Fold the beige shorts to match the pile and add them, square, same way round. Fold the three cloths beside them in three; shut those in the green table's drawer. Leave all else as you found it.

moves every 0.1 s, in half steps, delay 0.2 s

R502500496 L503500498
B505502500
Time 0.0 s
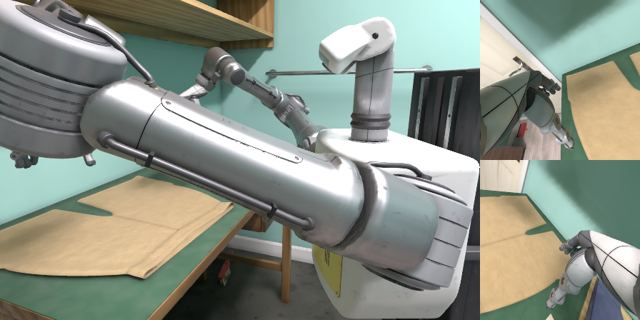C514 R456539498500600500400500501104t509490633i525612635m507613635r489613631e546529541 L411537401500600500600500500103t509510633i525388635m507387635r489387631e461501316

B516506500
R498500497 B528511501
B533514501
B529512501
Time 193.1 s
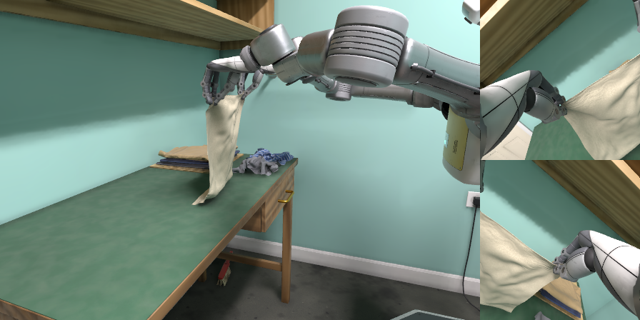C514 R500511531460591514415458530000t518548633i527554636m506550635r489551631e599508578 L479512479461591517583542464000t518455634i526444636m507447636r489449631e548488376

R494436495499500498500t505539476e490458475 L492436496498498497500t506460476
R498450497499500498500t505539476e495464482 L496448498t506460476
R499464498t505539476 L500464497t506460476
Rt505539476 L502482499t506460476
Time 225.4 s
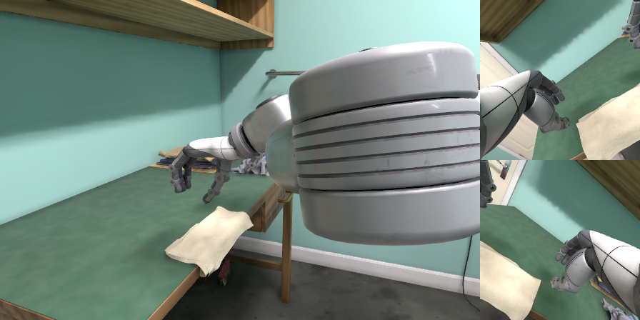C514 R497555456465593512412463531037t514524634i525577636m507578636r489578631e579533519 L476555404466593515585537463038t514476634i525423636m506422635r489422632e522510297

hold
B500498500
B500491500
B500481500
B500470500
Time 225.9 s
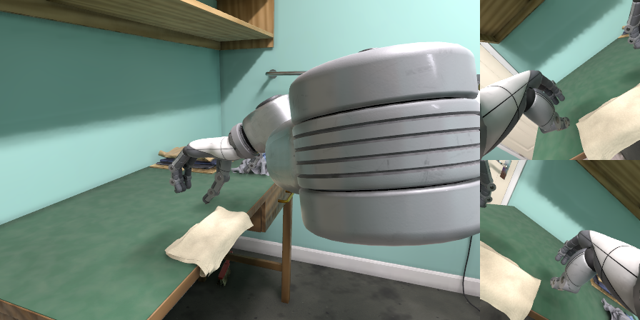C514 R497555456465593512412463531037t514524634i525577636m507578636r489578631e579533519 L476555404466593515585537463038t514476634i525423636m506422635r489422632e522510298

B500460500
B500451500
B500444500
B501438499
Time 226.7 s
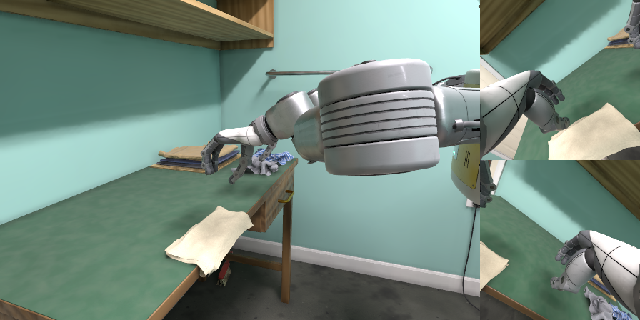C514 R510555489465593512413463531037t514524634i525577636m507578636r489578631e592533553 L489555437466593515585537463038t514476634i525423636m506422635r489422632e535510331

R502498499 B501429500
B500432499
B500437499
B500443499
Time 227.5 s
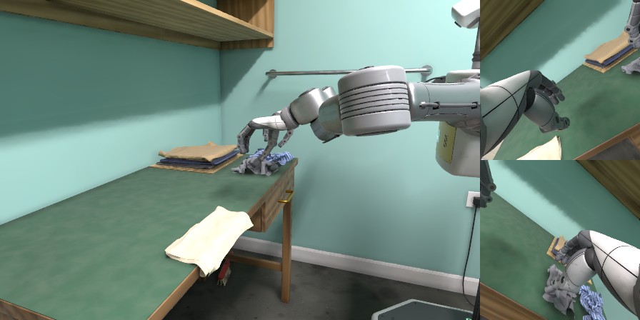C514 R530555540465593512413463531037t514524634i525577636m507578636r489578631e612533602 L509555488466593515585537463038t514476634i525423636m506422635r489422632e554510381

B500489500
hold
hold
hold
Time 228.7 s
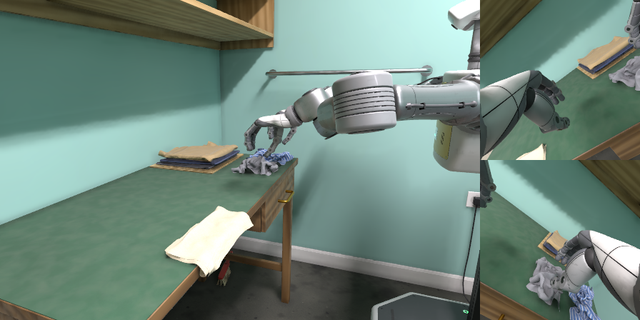C514 R535556555466593512412464531037t514524634i525577636m507578636r489578631e621534616 L514556502467593514586536463038t514476634i525423636m506422635r489422632e555512396

R526508575498500494500 L523508572498500494500e475510579
R526508575498500494500 L525508573498500494500e479510581
R524506576497500495500 L525506573498500497500
R525510573497500495500 L525512570497500495500
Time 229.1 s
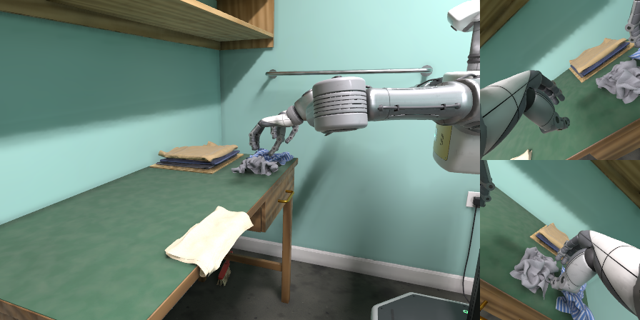C514 R539558570470595511410468531037t514524634i525577636m507578636r489578631e632532626 L519558517471595513587531462038t514476634i525423636m506422635r489422632e549514411

R520506567498500494500 L521506564
R519506558 L519504555499500496500
R515504546500500497500 L514504541e496500549
R513502532499500498500 L512502531499500498500e497498541
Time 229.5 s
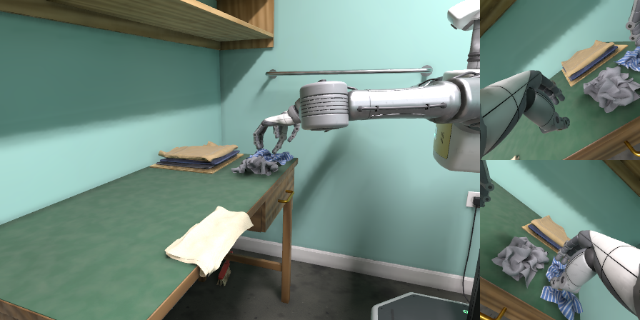C514 R544560585474596509409473532037t514524634i525577636m507578636r489578631e645529633 L523560532474596511588528462038t514476634i525423636m506422635r489422632e546515427

R508500514 L506500515
R502498503
R500498497
hold
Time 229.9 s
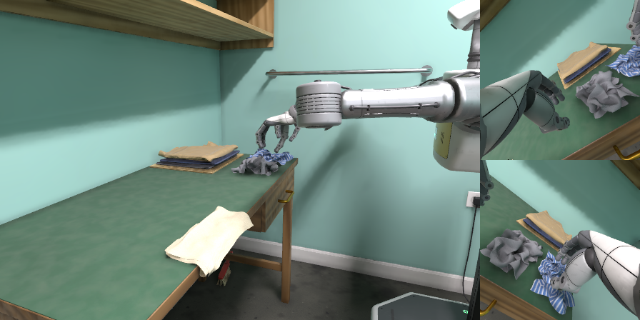C514 R546561592475597508409474532037t514524634i525577636m507578636r489578631e651528636 L525561539476597510589526461038t514476634i525423636m506422635r489422632e545515435

hold
L502498499
R502496496
R501496494
L502498496
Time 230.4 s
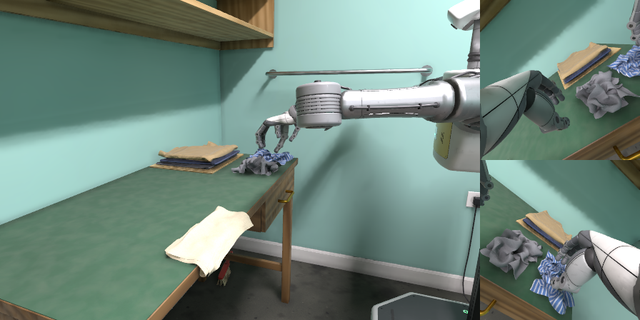C514 R546561592475597508409474532037t514524634i525577636m507578636r489578631e652528636 L525561539476597510589526461038t514476634i525423636m506422635r489422632e545515435

hold
L500498497
hold
L504502499501500502500t500503500i500497500m500497500r500496500
L510508500502500503500t499506500i500493500m500494500r500493500
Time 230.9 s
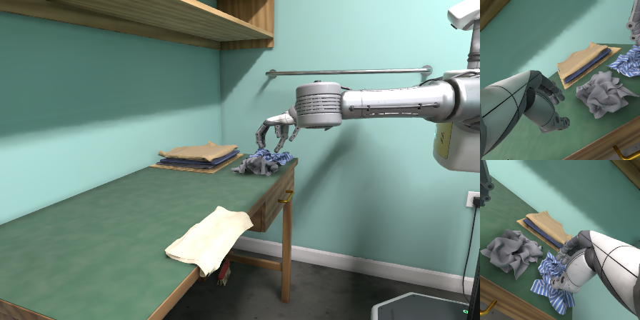C514 R546561592475597508409474532037t514524634i525577636m507578636r489578631e651528636 L525561539476597510589526462038t514476634i525423636m506422635r489422632e545516435

L517516503505498507500t498509500i500490500m500491500r500490500
L522522507506498513500t498511500i500489500m500490500r500490500
L526528509506498515500t498511500i500489500m500489500r500489500
L524528510506498515500t498510500i500491500m500491500r500491500
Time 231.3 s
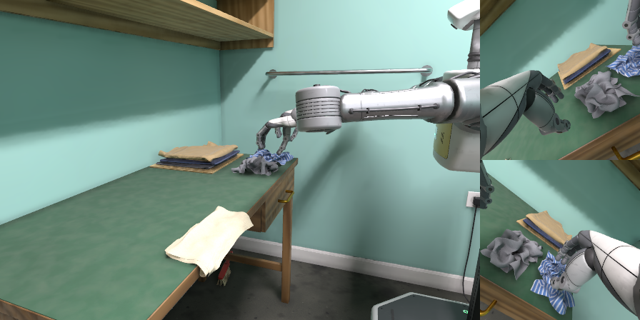C514 R546561592475597508409474532037t514524634i525577636m507578636r489578631e651528636 L527563539472595512588530463053t513483634i525414636m507414635r489414632e545518436

L523530508506498515500
L520532508506498515500e504534519
L519534509506500515500e505534521
L516534508506500515500e507536520
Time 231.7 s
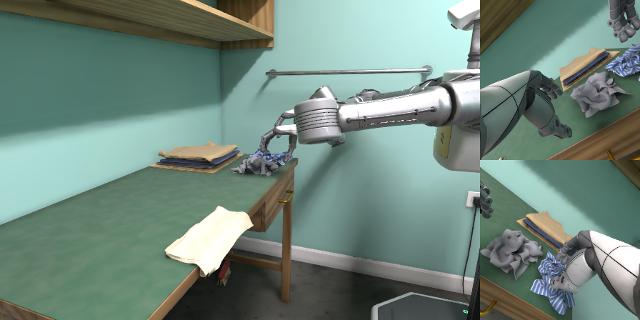C514 R546561592475597508409474532037t514524634i525577636m507578636r489578631e651528636 L531569542462591515584541465074t511494634i525404636m507404635r489403632e546525440

L516534508509498516500e507538517
L513534508509498516500
L513536508506498515500
L507536507505498514500
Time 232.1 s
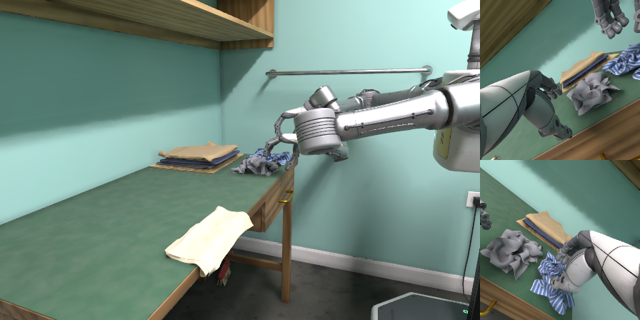C514 R546561592475597508409474532037t514524634i525577636m507578636r489578631e651528636 L534576544452585519579552468075t511495634i525404636m507404635r489403632e547532444

L504534509505500511500
L501534509503500508500
L500532510502500506500e508520514
L497534510503500505500e508518514
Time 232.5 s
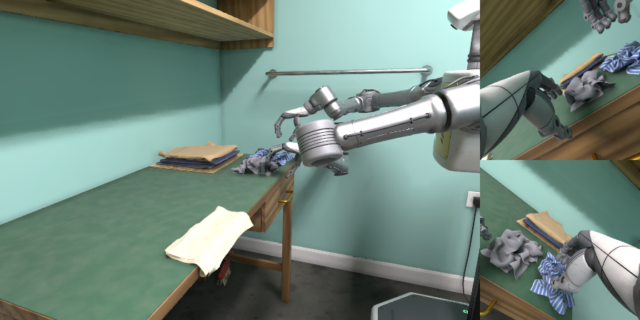C514 R546561592475597508409474532037t514524634i525577636m507578636r489578631e651528636 L535584547444580522574560471075t511495634i525404636m507404635r489403632e549540447

L496534508503500505500e508520511
L498536504503500505500e509524509
L498534501
L500530500501500502500
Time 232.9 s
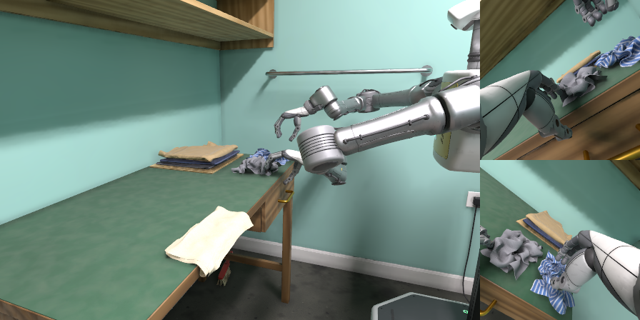C514 R546561592475597508409474532037t514524634i525577636m507578636r489578631e651528636 L534591549441578523572563472075t511495634i525404636m507404635r489403632e551544450

L500524497
L502518496
L500510497
hold
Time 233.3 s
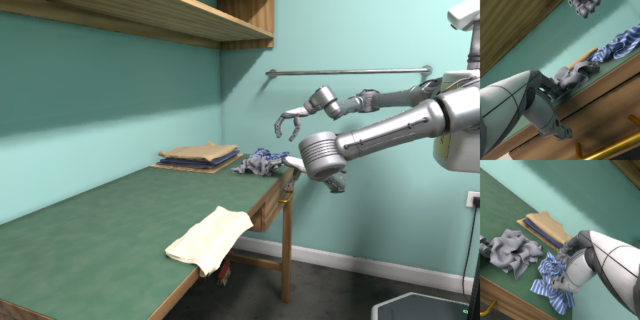C514 R546561592475597508409474532037t514524634i525577636m507578636r489578631e651528636 L533597549440577523571564472075t511495634i525403636m507404635r489403632e552549451

Lt500499499i500502500
Li500503500
hold
L501502494
L500502490i500504500
L499502481
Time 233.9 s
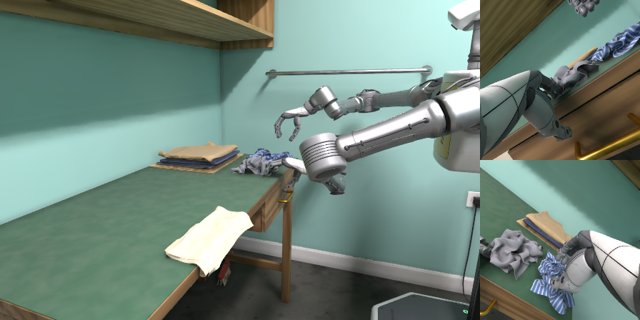C514 R546561592475597508409474532037t514524634i525577636m507578636r489578631e651528636 L533597549440576523571565473075t511494634i525402635m507403635r489403632e553550451

L497502475e495492482
L496502471i499505501
L498500470i499506501
R500498497 L498502470
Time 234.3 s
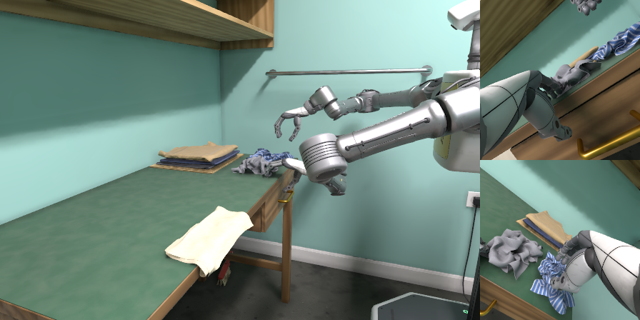C514 R546561592475597508409474532037t514524634i525577636m507578636r489578631e651528636 L533598546440576524571565472076t511494633i526401635m507403635r489403632e552549449

L497502468
L498502470i498506500
L497502468i498507500
L495502469e496492476
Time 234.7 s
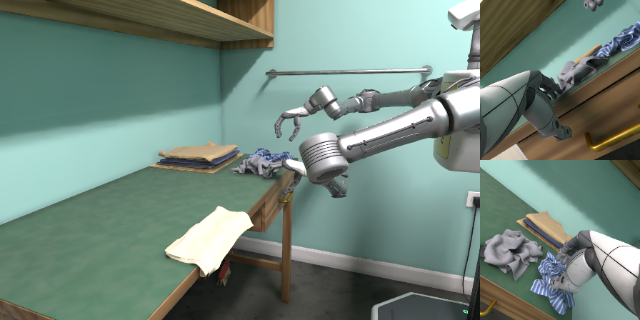C514 R546561592475597508409474532037t514524634i525577636m507578636r489578631e651528636 L533597541440576524571565472075t511494633i526402635m507403635r489403632e551549444

L497502468i499507500e496490476
L496502471
L498502470
L498502470i499507501
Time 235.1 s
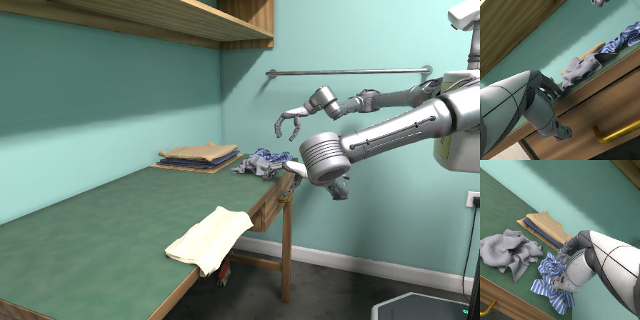C514 R546561592475597508409474532037t514524634i525577636m507578636r489578631e651528636 L532597536440576524571565472075t511494633i525403635m507403635r489403632e551547439

L498504472
L497504478
L499504481
L498502487
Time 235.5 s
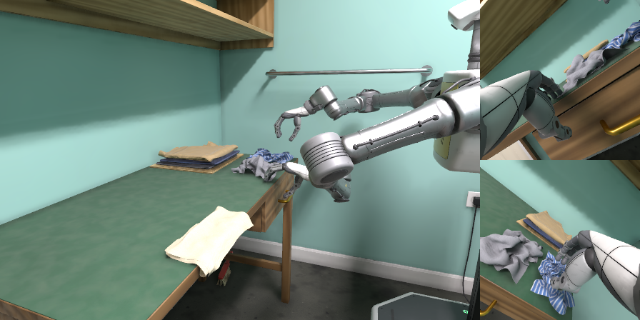C514 R546561592475597508409474532037t514524634i525577636m507578636r489578631e651528636 L532597530440576524571565473074t511494633i525403635m507404635r489403632e551547434

L499502491
Li498508500
hold
hold
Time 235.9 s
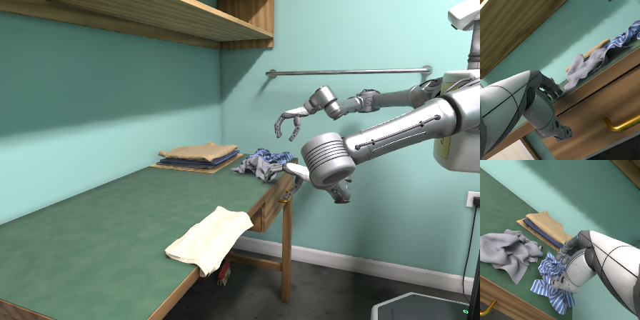C514 R546561592475597508409474532037t514524634i525577636m507578636r489578631e651528636 L531597528440576524571565472074t511494633i525403635m507404635r489403632e551547432

Li499508500
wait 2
L499504491e498492497
L497504482
L494504475
L492504471499500498500
L491504470
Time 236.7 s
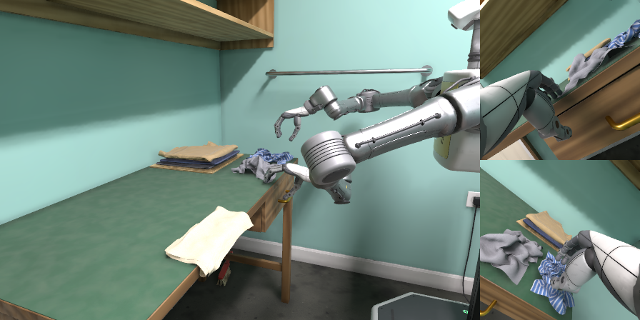C514 R546561592475597508409474532037t514524634i525577636m507578636r489578631e651528636 L531597527439576524571565472074t511494633i525404635m507404635r489403632e550546431

L491504467
L491504467e500490476
L491504467i499508501
L492504471
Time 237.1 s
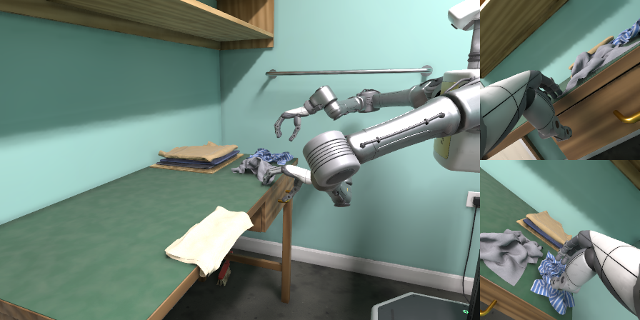C514 R546561592475597508409474532037t514524634i525577636m507578636r489578631e651528636 L530597521439576524571565472074t511494633i525403635m507404635r489403632e551545425

L492502474
L495504479
L496504483
L498504490
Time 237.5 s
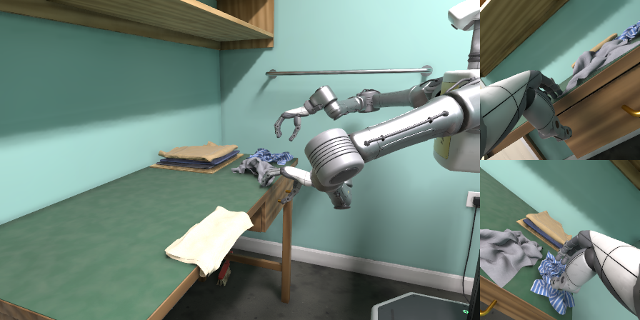C514 R546561592475597508409474532037t514524634i525577636m507578636r489578631e651528636 L528597516439576524571565472074t511494633i525404636m507404635r489403632e551543420

hold
hold
R503504490502500503500t500499500i500501500m500501500r500501500 L499502496t500497501i499503500m500502500r500501500
R507510483502500506500t499495500i500505500m500505500r500505500 L499498496t501495501i499499500m500505500r500504500
R512516472502498510500t499492500i500508500m500508500r500508500 L498492497499500498500t500498500m500500499r500505500
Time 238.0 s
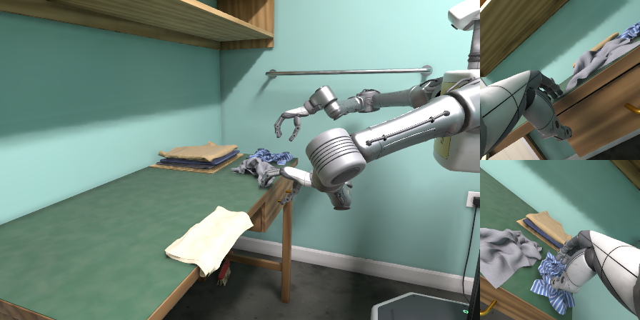C514 R546561592475597508409474532037t514524634i525577636m507578636r489578631e651528636 L528597515439576524571565472074t511494633i525404636m507404635r489403632e551542419

R514520468505498514500t498490500i500510500m500510500r500510500 L499486498499502498500t500492500i500503500m500501500
R513524464506498515500t499491500i500509500m500509500r500509500 L501484502t500493500i500504500r500502500e494482499
R512526465506498515500 L500484503500502500500t500492500i500505500m500502500r500502500
R510530466507496517500e499544488 L498486504500504500500t500503500i500499500r500500499
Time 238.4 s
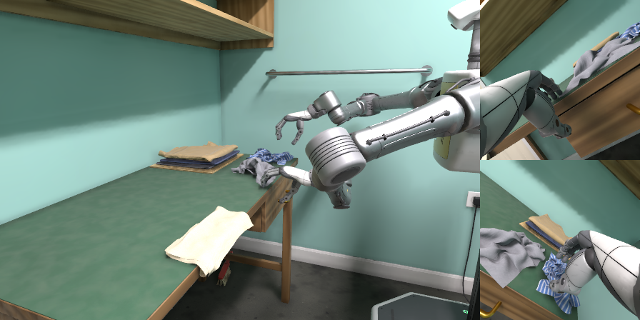C514 R547564587469594510411467530053t513517634i525585636m507586636r489586631e652533635 L527596515440577524571564471069t512490634i524404636m507405635r489408632e551541418

R506530467505496518500 L498490504i500502500m500502500
R501532467504498517500 L498492504500504500500r500499500
R498532470505498514500 L497492507
R496532471504498512500 L497492510500504500500m500501500
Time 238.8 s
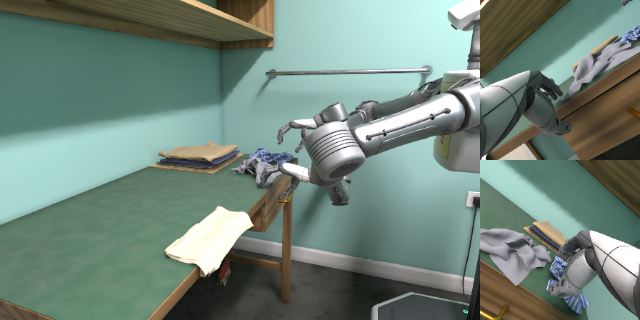C514 R549570581458590513415455527064t512511634i525591636m507591636r489592631e652542633 L527594516441577525571564470064t512487634i525407636m507407635r489409631e550538418

R496532471504498512500 L499494513500504500500
R496532471504498512500 L498494514501504502500
R498532472504496512500e496536481 L498494514501504502500
R496532473504498512500e496534481 L498496514500504500500
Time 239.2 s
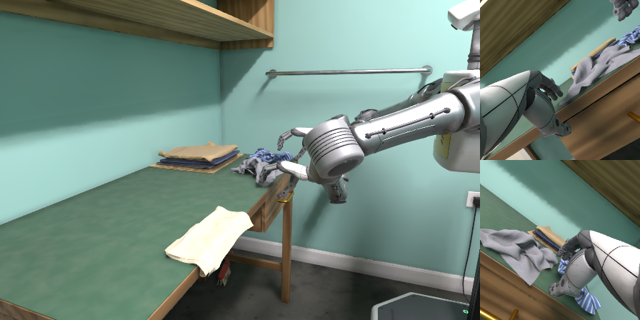C514 R548576575449585515419447525064t512511634i525591636m507591636r489592631e651552629 L526593518442577526570564468064t512489634i524409636m507409635r489408631e550537418

R497534475504498512500e498536480 L498496514500504500500
R496536476504498512500 L498498511500504500500
R495538479502498510500 L500498507500504500500
R496538481 L502502506
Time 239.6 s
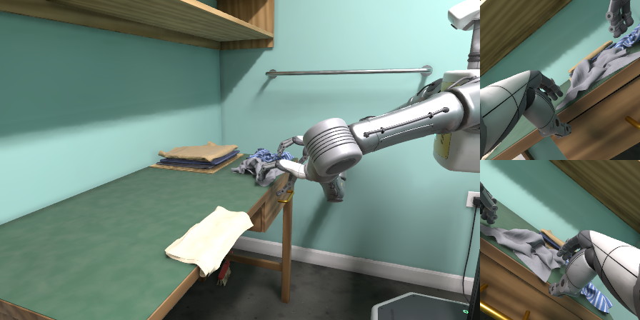C514 R546583570442580517423440522064t512511634i525591636m507591636r489592631e650560625 L525592521442577528569564466064t512489634i524409636m507409635r489408631e549537420

R497538485 L502508506
R498534490e498516490 L502514503e500508510
R499530496 L503518500e500508507
R502524499 L502518499
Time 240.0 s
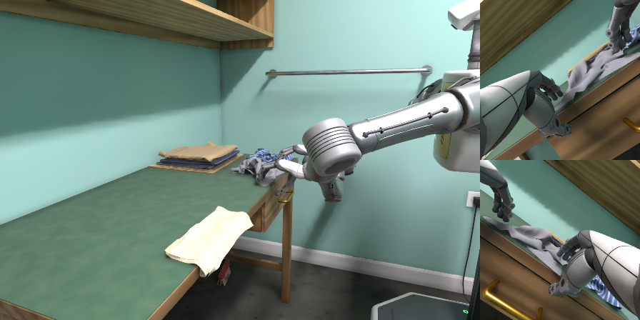C514 R545591566438577517426436521064t512511634i525591636m507591636r489592631e651567621 L525593523443577529568564465064t512489634i524409636m507409635r489408631e549537421

R502518499 L502516499
R502508499 L502508499
Rm500499500
R500502500
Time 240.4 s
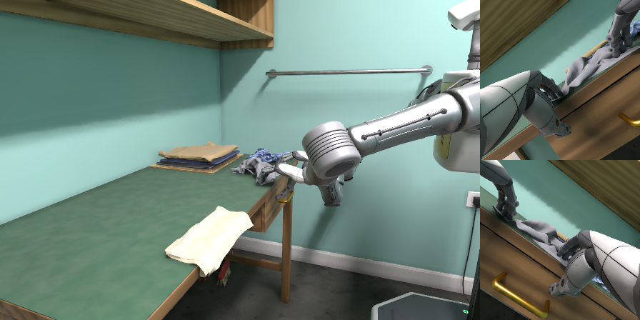C514 R545596565438577517426436521064t512511634i525591636m507592636r489592631e651569620 L525596523442576529568565465064t512489634i524408636m507409635r489408631e550539422

Li501503500
Ri500498500
R502502499m500498500 L503502498
R503502498m500497500 L508502497i500504500m500502500
R508502497 L513502494
R511500495i501497500 L514502492
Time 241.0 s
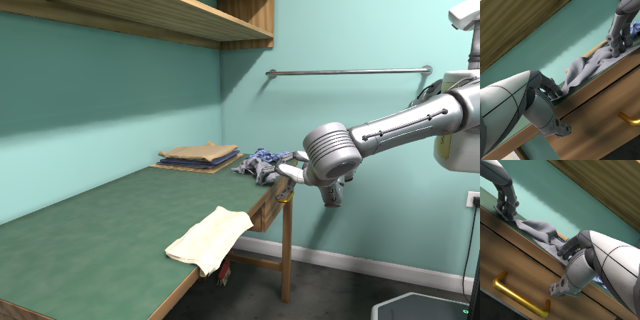C514 R545596565438576517427435521065t512511634i525592636m506592636r489592631e651570619 L525597523442576529568565465065t512489634i525407636m507408635r489408631e550540422

R511500495m500496499 L518502490i500505500
R511500495i500496500m500495499 L518502490m500504500
R512502496 L518502490e500500497
R512502496i500496500 L518502490i499506500e499498496
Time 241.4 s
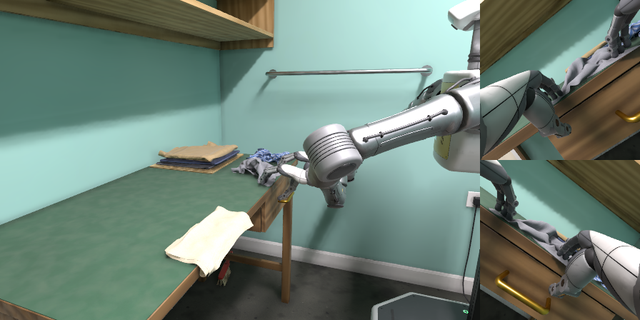C514 R546596565438576517426436521066t512511634i525592635m506593636r489592631e652570619 L527597522442576529568565465065t512489634i525407636m507407635r489408631e550540421

R510502498 L516502491i499506499m500505499e500500497
R510502498m500495500 L514502492e500502497
R508502497i499495500 L511502495
R508502497 L509502496
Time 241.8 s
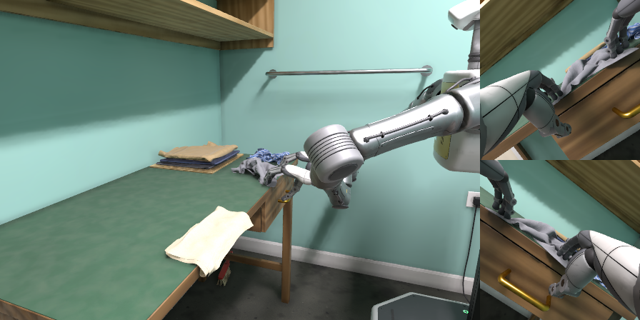C514 R548596564438576517426435521065t512511634i525592635m506592635r489592631e653571619 L531597520442576529568565465064t512489634i525409635m507408635r489408631e550541420

Rm500495499 L507502495
Ri500495499 Li499504500
Lm500504500
Li499503501
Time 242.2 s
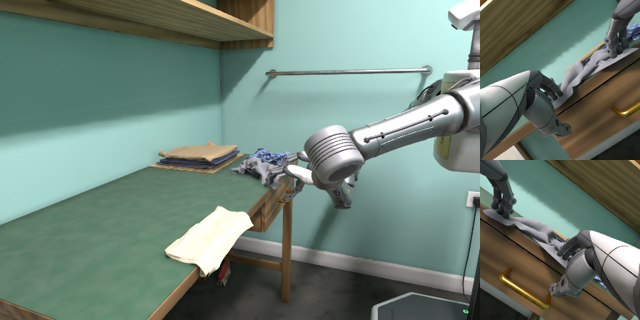C514 R549596563438576517427435521065t512511634i525592635m507592635r489592631e653571619 L532596520442576529568565465063t512489634i525410635m507409635r489408631e550541420

Ri500495500m500496500 Li500505501
R500498500502500503500t500503500i500494501m500499501r500496500 L500500500502500503500t500497499i500506500m500504500r500504500
R498494501504500509500t501504500i500498501m500500501r500495500 L498496501506500508500t501496500i500505500m500505500r500505500
R494492502503500515500m500501500r500495500 L494492502506500513500t501496500i500505500m500505500r500505500
R491490501504500517500t501504500i500501500r500495500e499504496 L492492503509500516500t501496500i500505500m500505500r500505500
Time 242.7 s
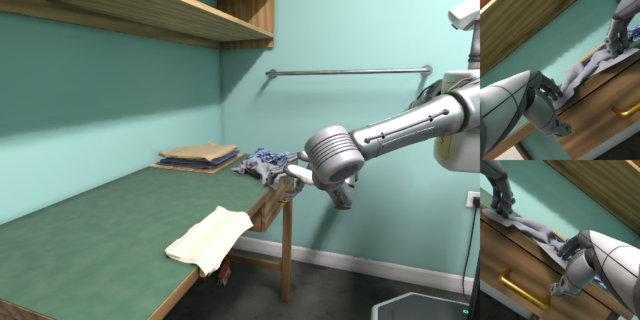C514 R549596564436575518428434520061t512512634i525589635m507590636r489590631e653571619 L532596520441575530566567466060t512487634i525412635m507411635r489410631e550541420

R491490501505500518500t501504500r500495500e497504495 L491492504509500516500t501496500i500505500m500505500r500505500
R490492500505500518500t501504500r500495500 L490494502509500516500t501496500i500505500m500505500r500505500
R490494500505500518500t501504500r500495500 L488494504509500516500t501496500i500505500m500505500r500505500
R490492500505500518500t501504500r500495500 L489494505510500518500t501496500i500505500m500505500r500505500e501510512
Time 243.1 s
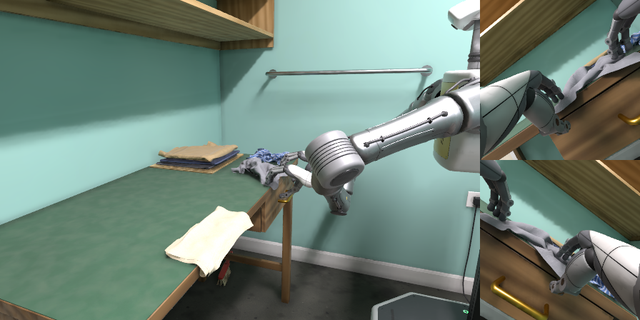C514 R547594564428566520436425518057t513517634i525589636m507591635r489583631e654572619 L530594520433566534559575470048t513482634i525418635m506418635r489416631e551544421

R493492500503500515500t501504500r500495500 L492492503506500513500t501496500i500505500m500505500r500505500
R497494500t501503500r500495500 L497490502t501496500i500505500m500505500r500505500
R500492500t501503500r500495500 L500490500t501496500i500505500m500505500r500505500
R502490499t501503500r500495500 L500490500t501496500i500505500m500505500r500505500
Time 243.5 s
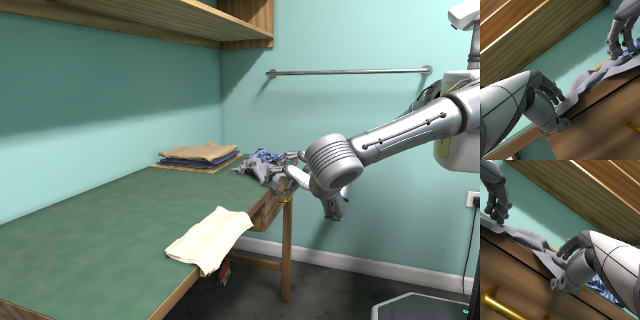C514 R544593564421557522445418516052t514522634i525589636m507592635r489577631e653575617 L527593521427558537551582474037t514478634i525425635m506424635r489423631e551546422

R500490500t501503500r500495500 L500492500501500502500t501496500i500505500m500505500r500505500
R500492500t501503500r500495500 L500492500t501496500i500505500m500505500r500505500
R500492500t500503500r500495500 L502492499t501496500i500505500m500505500r500505500
R502492499t500503500r500495500 L502490499t501496500i500505500m500505500r500505500
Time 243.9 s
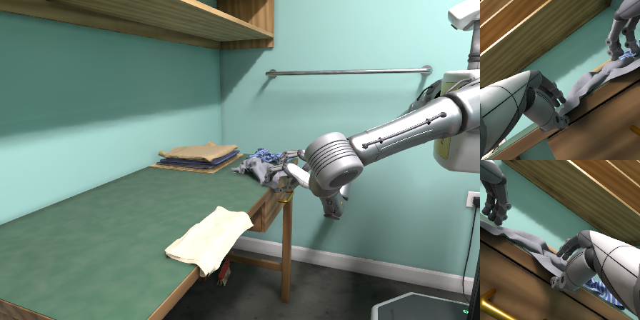C514 R544591564421557522445418516049t514525634i525589636m507592635r489571631e653574617 L527592522427557538551582474026t515473634i525431635m506430635r489429632e551545422

R503492498t500503500r500495500 L502492499t501496500i500505500m500505500r500505500
R503492498t500503500r500495500 L503492500t501496500i500505500m500505500r500506500
R503492498t500503500r500495500 L504492499t501496500i500506500m500505500r500506500
R503492498t500503500r500495500 L504492499t501496500i500506500m500505500r500506500
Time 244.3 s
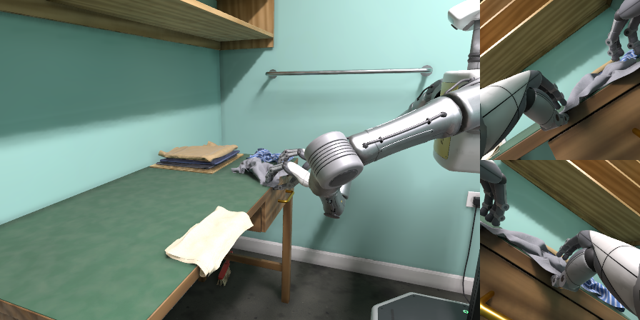C514 R544590564421557522445418516046t515529634i525589636m507592635r489564631e653574617 L527590522427557538551582474015t515468634i525437636m506437635r489435632e551545422

R503492498t500503500r500495500 L502492499t500501500i500506500m500505500r500506500
R504492499t500503500r500495500 L500492500i500506499m500505500r500506500
R503492500t500503500r500495500 L498492501i500506499m500505500r500506500
R502492499t500503500r500495500 L500492500m500505500r500505500
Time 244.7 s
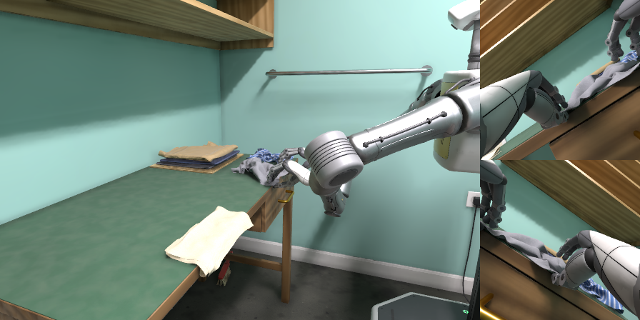C514 R545589564421557522445418516042t516532634i525589636m507592635r489558631e653574617 L527589522427557538551582474007t516466634i525444636m506443636r489443632e551544422

Rt500503500r500495500 L500494500t501493499i499502499m500501499
R503496498t500503500r500497500 Lt502478494i497509496m500504497
Rt500503500 Lt504466487i495516493m499507495
Rt500503500 Lt503473490i497511495m499506497
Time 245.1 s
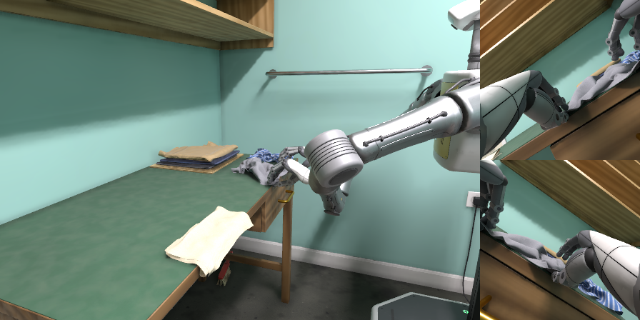C514 R545588564421557522445418516038t516536634i525589636m507592635r489552632e653573617 L527588522427557538551582474001t516466634i524450634m506447635r489449632e551543421

Rt500503500 Lt503475490i496513494m499506497
Rt500503500 Lt503474489i495514493m500507497
Rt500503500 Lt503473489
Rt500503500 Lt503472488m500507497
